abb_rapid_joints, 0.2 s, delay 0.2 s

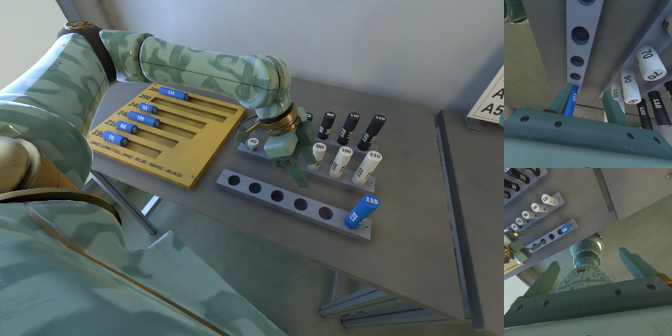R joints 139 28 -93 101 -95 123 -148, 399 -100 354, 0 0 -100, 0 -100 0, 110. L joints 95 57 -92 125 106 -64 10, 435 124 104, 14 -51 -85, 97 26 1, 56. Torso joints 287. Base. Head 38 52. Camera 146 46 465, 49 38 -79, 61 -79 0
T_ROB_R: MoveAbsJ [139.3,28.5,-92.8,100.7,-95.0,123.1,-148.3], vmax, fine, tool0;
T_ROB_R: g_MoveTo 110.0;
T_ROB_L: MoveAbsJ [95.0,56.8,-91.9,125.2,106.0,-64.4,9.6], vmax, fine, tool0;
T_ROB_L: g_MoveTo 56.0;
Set_torso [287.2];
Set_base [0.0,0.0,0.0];
Set_head [37.9,51.9];

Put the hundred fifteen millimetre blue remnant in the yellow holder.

T_ROB_L: MoveAbsJ [87.5,47.6,-91.4,126.2,86.5,-50.3,18.6], vmax, fine, tool0;
Set_base [0.2,0.2,0.0];
Set_head [37.8,51.9];
